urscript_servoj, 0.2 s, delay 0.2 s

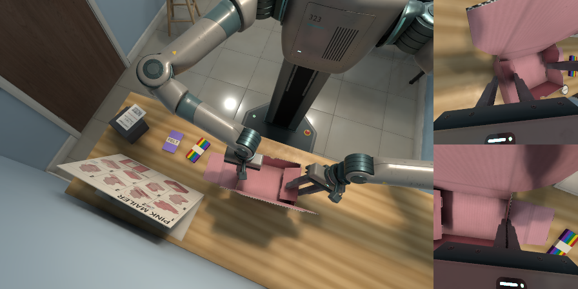R joints 84 33 -105 113 73 -75 78, 545 -127 874, 8 0 -100, 10 -100 0, 2. L joints 89 41 -113 121 64 -45 90, 539 87 896, 20 -41 -89, -4 -91 41, 44. Torso joints 754. Base. Camera 794 -88 1753, -35 -18 -92, -37 93 -5
servoj([1.4705, 0.5744, -1.8262, 1.9759, 1.2768, -1.3075, 1.3625]) # right
rq_move(250) # right
servoj([1.5472, 0.7217, -1.9698, 2.1187, 1.1156, -0.7896, 1.5623]) # left
rq_move(166) # left
set_torso([0.754])
set_base([0.000, 0.000, 0.0000])

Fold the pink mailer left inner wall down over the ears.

servoj([1.4335, 0.5695, -1.8382, 1.9551, 1.2329, -1.2835, 1.3623]) # right
rq_move(249) # right
servoj([1.5465, 0.7171, -1.9726, 2.1113, 1.1173, -0.7932, 1.5597]) # left
rq_move(167) # left
set_base([0.000, 0.000, -0.0004])
